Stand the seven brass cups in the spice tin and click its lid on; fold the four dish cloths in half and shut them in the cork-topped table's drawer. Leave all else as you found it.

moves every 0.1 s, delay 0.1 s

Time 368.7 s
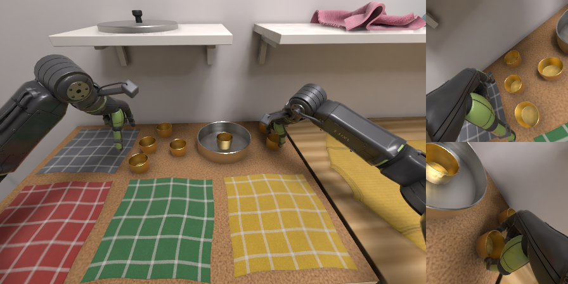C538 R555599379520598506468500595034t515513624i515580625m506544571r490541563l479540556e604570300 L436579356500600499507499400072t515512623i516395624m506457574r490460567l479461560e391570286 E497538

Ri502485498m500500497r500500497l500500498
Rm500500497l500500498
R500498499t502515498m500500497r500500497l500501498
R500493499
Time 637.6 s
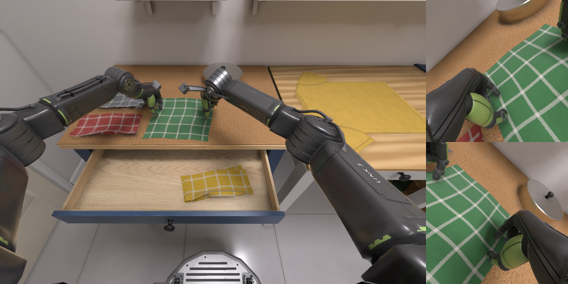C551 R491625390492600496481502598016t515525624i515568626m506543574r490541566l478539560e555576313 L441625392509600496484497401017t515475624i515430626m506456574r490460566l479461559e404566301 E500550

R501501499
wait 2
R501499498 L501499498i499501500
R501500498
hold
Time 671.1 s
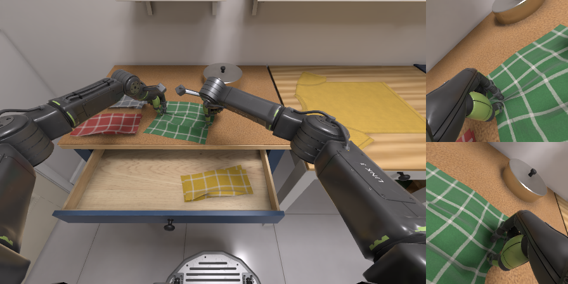C550 R494626385490600498512503599013t513522625i521556625m507543574r490540566l479539559e557575314 L445627394508600497482498402000t513460624i521445625m506454561r490456554l478458549e406568303 E500550

hold
hold
hold
hold
Rt501511499
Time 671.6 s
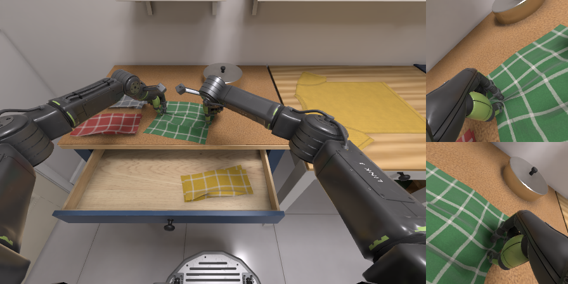C550 R494626385490599497512505599010t514525625i521555625m507543574r490540566l479539559e556575314 L445627394508600497482498402000t513460624i521445625m506454561r490456554l478458549e406568302 E500550

hold
hold
Rt501508499
hold
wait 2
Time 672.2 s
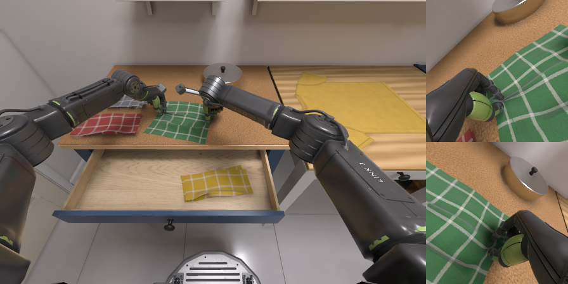C550 R494626385490599496512505599005t514530625i521556625m507543574r490540566l479539559e556575314 L445627394508600497482498402000t513460624i521445625m506454561r490456554l478458549e406568303 E500550

hold
hold
Rt502515497
hold
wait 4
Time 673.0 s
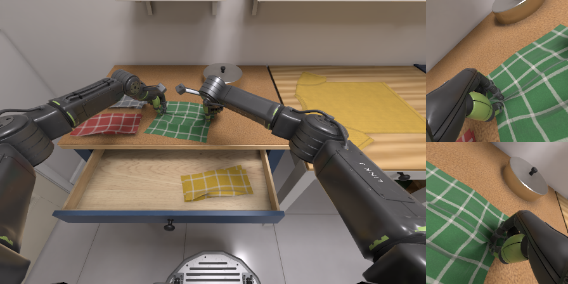C550 R494626385490599497512504599000t515538624i521556625m507543574r490540566l479539559e556575314 L445627394508600497482498402000t513460624i521445625m506454561r490456554l478458549e406568302 E500550

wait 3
Rt500499500i495497500 Lt502497501i496503500m500503514r500503512l501503510
hold
Ri496496500 Lt503496501i497504500m500501511l501502509
R503502500i500495499 Lt503493500i499506499
R503502499499500499500i501495499 Lt503498499i500507498
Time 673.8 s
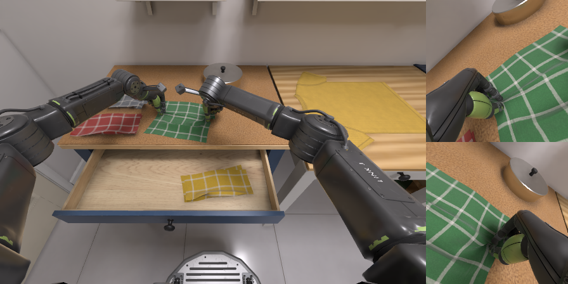C550 R494626385490599497512504599000t514536625i516554626m507543574r490540566l479539559e556575314 L445627394508600497482498402000t512460625i517446626m506457574r490459566l479461559e407568302 E500550

Lt503493498
R503502499t501506498i501495498m500500499 Lt504486496i502513496m500500498r500500498l500500498
Rt501510497i501491497m500500497r500500498l500500498 Lt504481494i503516494m500500497r500500497l501500497
Rt501514496i501487495r500500497 Lm500500497
